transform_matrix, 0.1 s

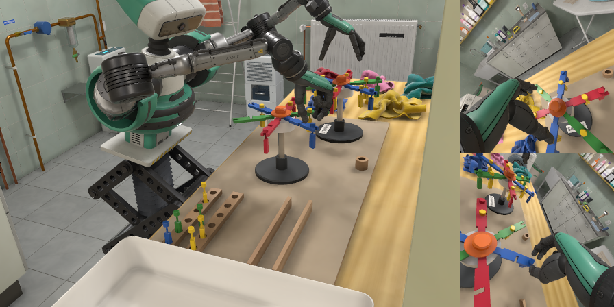R 577 -114 217, 0 0 -100, 64 77 0, 20, tips 15 29 124, 24 64 125, 6 64 125, -10 41 65, -22 40 58. L 562 274 266, 0 -1 -100, -98 -18 0, 96, tips 15 12 123, 21 -106 124, 4 -106 125, -13 -107 122, -28 -104 102. Base. Camera 851 -1135 640, -40 80 -44, 91 42 -7
right matrix: -0.765 0.644 0.003 0.577 0.644 0.765 -0.002 -0.114 -0.004 0.000 -1.000 0.217; gripper: 0.020; thumb: 0.015 0.029 0.124; index: 0.024 0.064 0.125; middle: 0.006 0.064 0.125; ring: -0.010 0.041 0.065; little: -0.022 0.040 0.058
left matrix: 0.178 -0.984 0.002 0.562 -0.984 -0.178 -0.007 0.274 0.007 -0.001 -1.000 0.266; gripper: 0.096; thumb: 0.015 0.012 0.123; index: 0.021 -0.106 0.124; middle: 0.004 -0.106 0.125; ring: -0.013 -0.107 0.122; little: -0.028 -0.104 0.102
base: 0.000 0.000 0.000

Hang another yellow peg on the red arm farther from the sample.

right matrix: -0.788 0.616 0.003 0.559 0.616 0.788 -0.002 -0.127 -0.003 0.000 -1.000 0.240; thumb: 0.015 0.029 0.125; index: 0.024 0.065 0.125; middle: 0.006 0.065 0.125; ring: -0.010 0.040 0.066; little: -0.021 0.039 0.059
